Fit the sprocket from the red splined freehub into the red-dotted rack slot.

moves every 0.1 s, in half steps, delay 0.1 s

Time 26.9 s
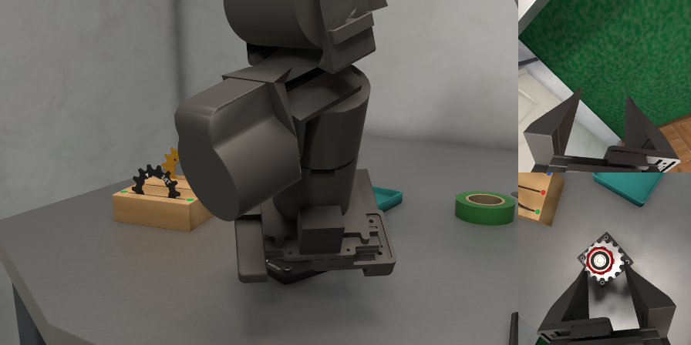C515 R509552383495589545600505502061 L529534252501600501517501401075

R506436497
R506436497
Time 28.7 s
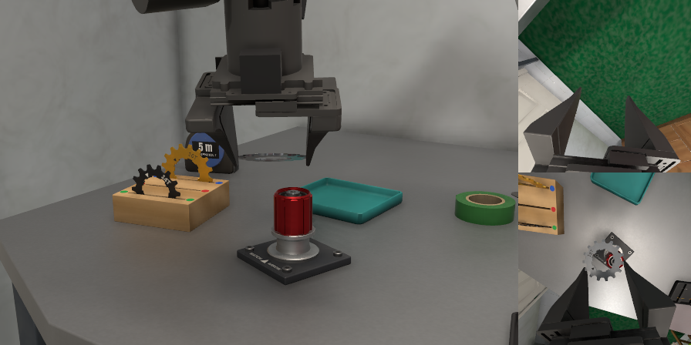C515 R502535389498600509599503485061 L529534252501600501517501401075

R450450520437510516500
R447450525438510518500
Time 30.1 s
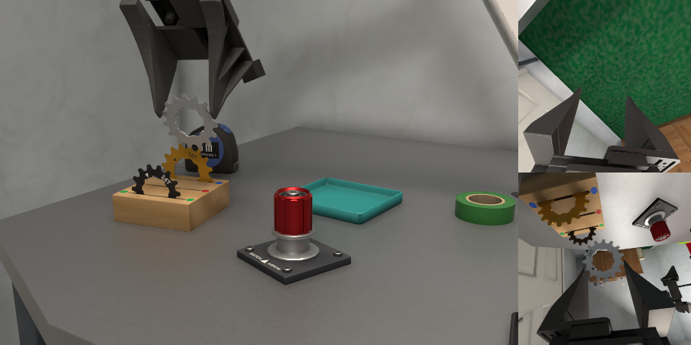C515 R479526416470567432592500460061 L529534252501600501517501401075

R473506526454502522500
R480510519466502514500
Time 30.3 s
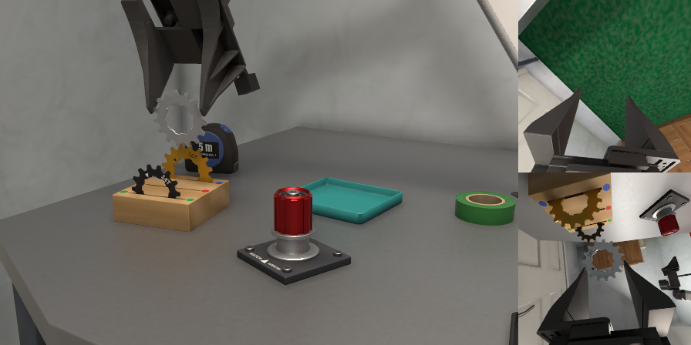C515 R477526420465558426591502458061 L529534252501600501517501401075

R484510514
R487506508485500506500
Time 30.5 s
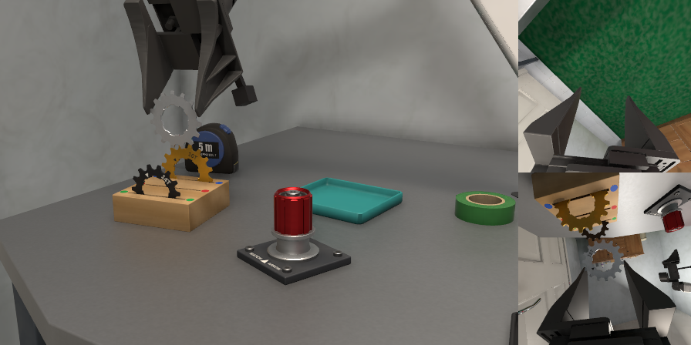C515 R476527422463551423590501457061 L529534252501600501517501401075

R488502501
R492498497
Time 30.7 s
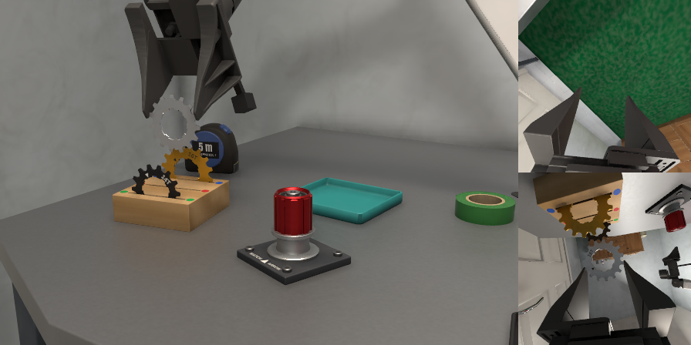C515 R476528423462549421590500457061 L529534252501600501517501401075

R492498497494498503500
R494498497
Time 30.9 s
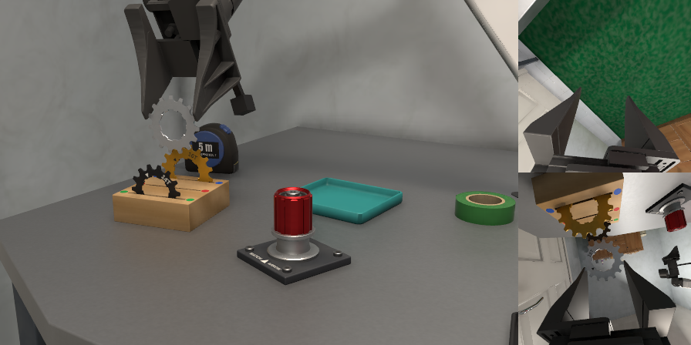C515 R476528422462548421590500457061 L529534252501600501517501401075

hold
hold
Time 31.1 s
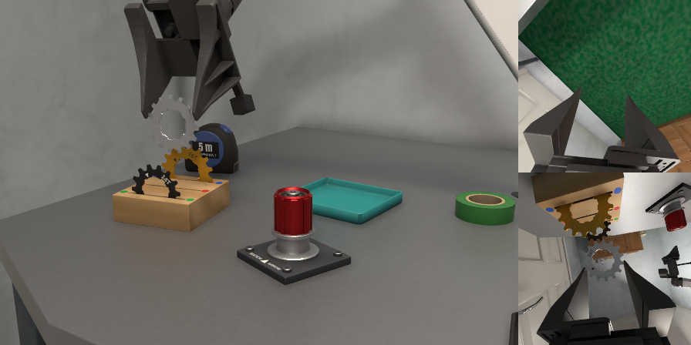C515 R476527422462548421590500457061 L529534252501600501517501401075

hold
R490522503497500506500
R485542508497500510500
R485558508
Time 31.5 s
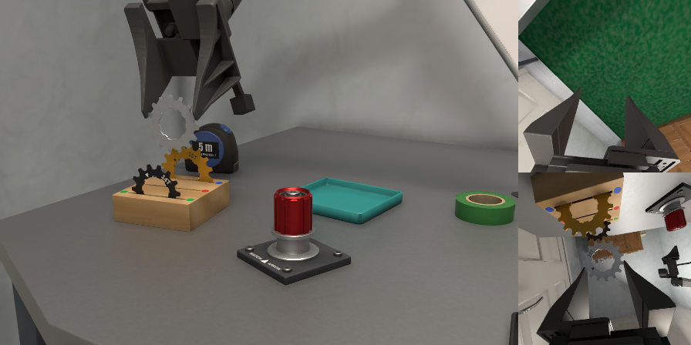C515 R476527422462548421590500457061 L529534252501600501517501401075

R491564507
R491552507497500506500
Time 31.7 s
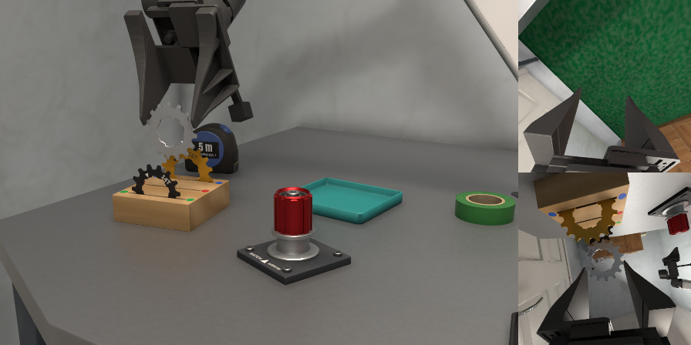C515 R475531422462547421590501457061 L529534252501600501517501401075

R493542507
R494530503494500503500
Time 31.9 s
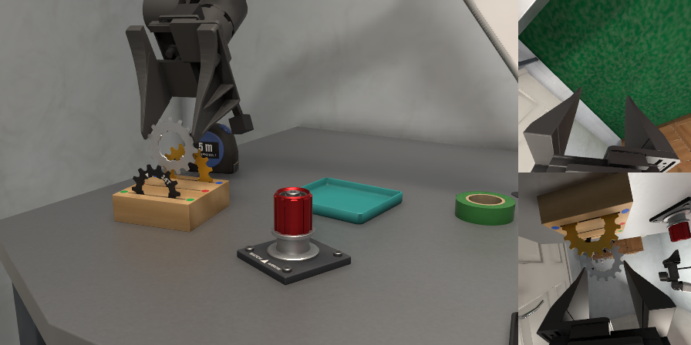C515 R475534423461547421590502457061 L529534252501600501517501401075

hold
R498516500
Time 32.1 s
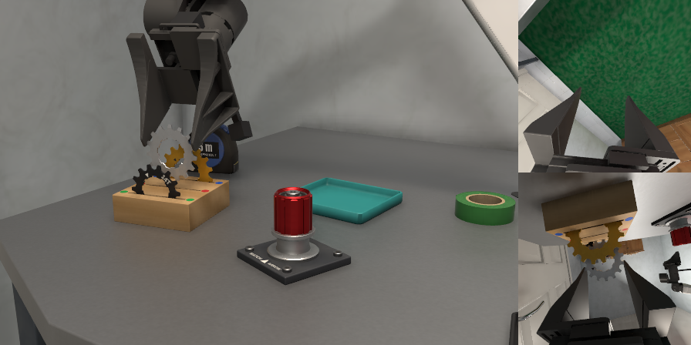C515 R475536423461547421590503457061 L529534252501600501517501401075

hold
R500510498
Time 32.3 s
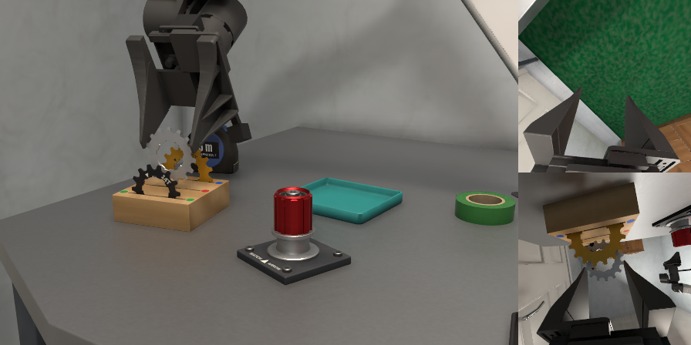C515 R474536423461547421590503457061 L529534252501600501517501401075

R500508498
R500506498
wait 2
R498504502496500500500
R497506506496500502500
R499514504
R500524504496500500500
R500530502
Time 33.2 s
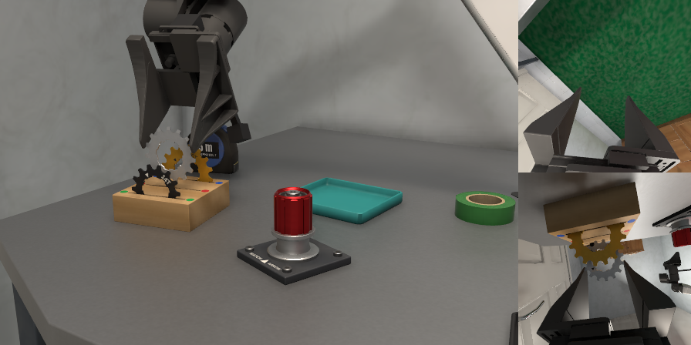C515 R474536423461547421590504457061 L529534252501600501517501401075

R502534500
R501538496498498496500
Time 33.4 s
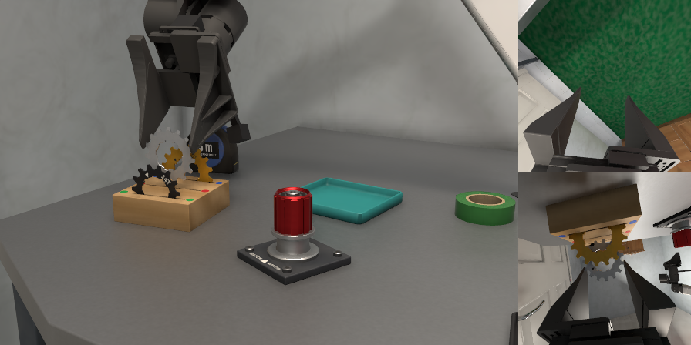C515 R474537424460547421590504457061 L529534252501600501517501401075

R501540492500496496500
R501540490499498494500
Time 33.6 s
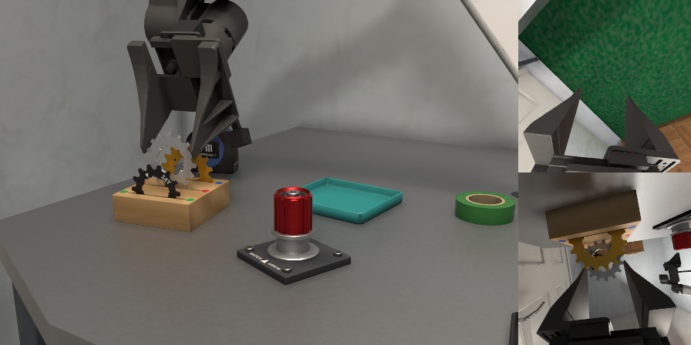C515 R475538424461547421590504457061 L529534252501600501517501401075

R501542492
R501546494499500494500
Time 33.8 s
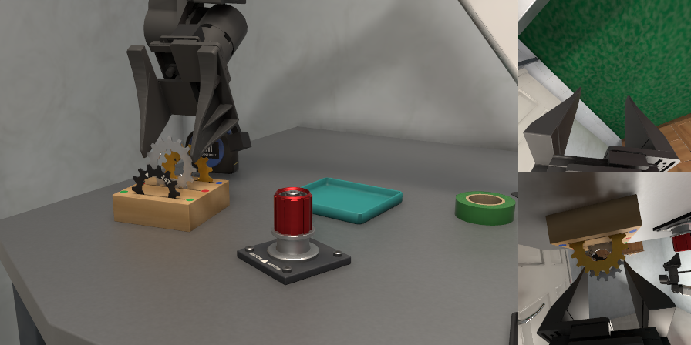C515 R474539423461547421591503458061 L529534252501600501517501401075

R501548494
R501548494499500492500
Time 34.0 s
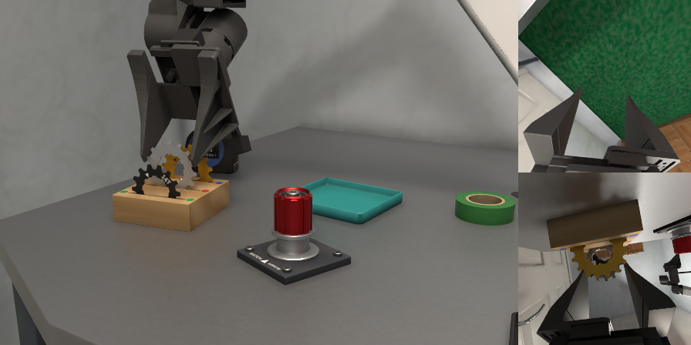C515 R474541423461547421591503458061 L529534252501600501517501401075

R503544494
R505538493
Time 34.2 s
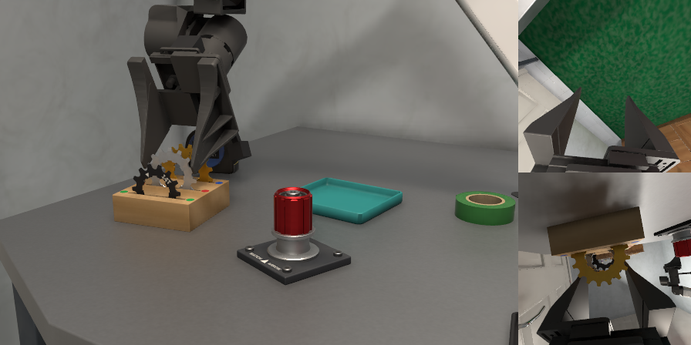C515 R474543423462547420591503458061 L529534252501600501517501401075

hold
R505522495
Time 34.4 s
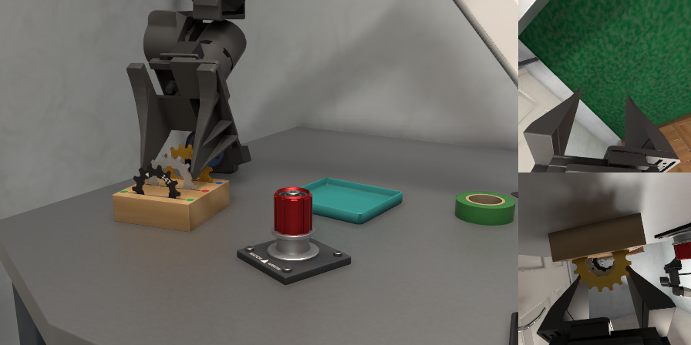C515 R474544423462547420591503458061 L529534252501600501517501401075

R504516498500500496500
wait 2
R504516498500500496510
R504516498500500496504
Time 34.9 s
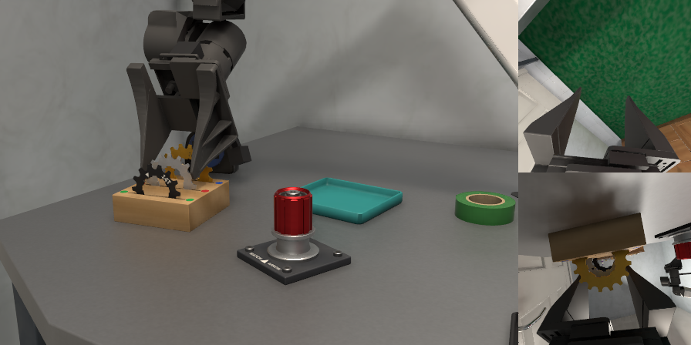C515 R474544423461547420591502458061 L529534252501600501517501401075

hold
R504516498500500496503
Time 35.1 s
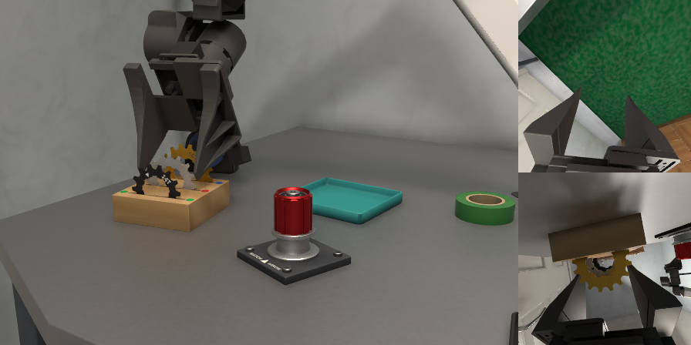C515 R474544423461547420591503458065 L529534252501600501517501401075

R504516498500500496507
hold
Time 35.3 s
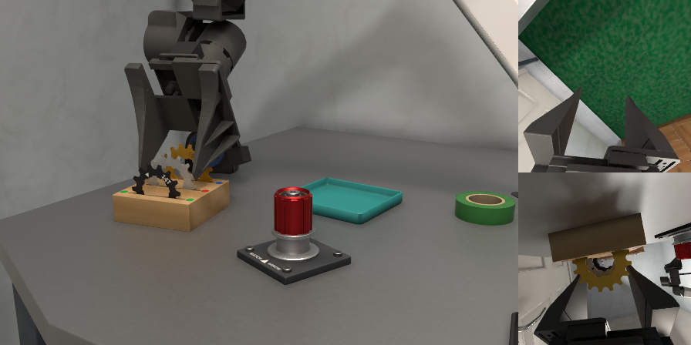C515 R474544423461547420591503458068 L529534252501600501517501401075

R504502498500500496503
R503476496
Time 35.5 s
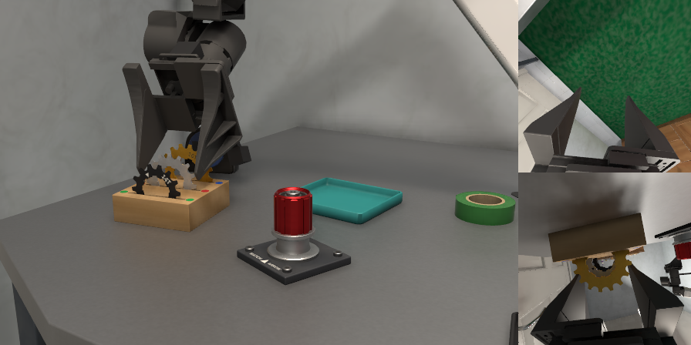C515 R474544423461547420591503458072 L529534252501600501517501401075

R507456495499500494500
R509440495499500494500
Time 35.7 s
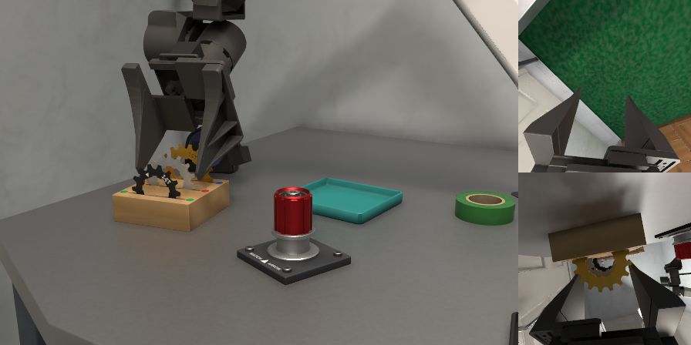C515 R474544423462547420591502458075 L529534252501600501517501401075

R506418499498498502500
R506400503500496514500
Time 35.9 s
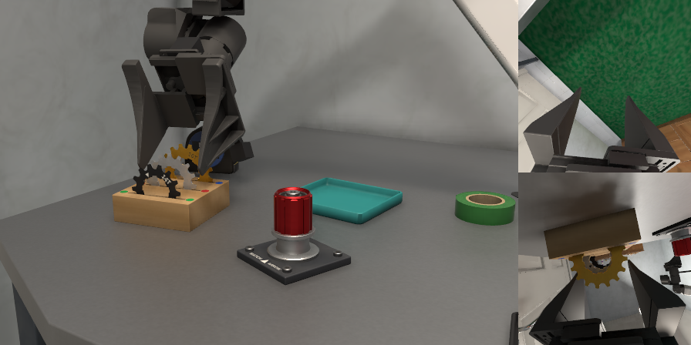C515 R475542423462547420591500458075 L529534252501600501517501401075

R516386502499496522500
R534380498500496530500
